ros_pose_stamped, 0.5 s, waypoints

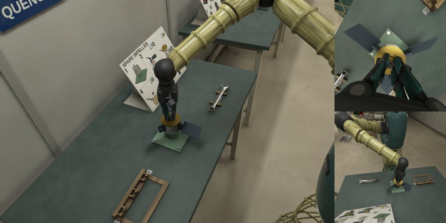R 765 -190 152, 0 0 -100, 96 28 0, 16. Camera 427 544 949, 31 -65 -69, -93 -35 -8
pose: {position: {x: 0.7654, y: -0.1899, z: 0.1522}, orientation: {x: -0.598, y: -0.801, z: -0.001, w: 0.002}}
gripper: {position: 0.0164}

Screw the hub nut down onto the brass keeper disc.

pose: {position: {x: 0.7657, y: -0.1904, z: 0.1525}, orientation: {x: -0.923, y: -0.385, z: 0.001, w: 0.002}}
gripper: {position: 0.0152}
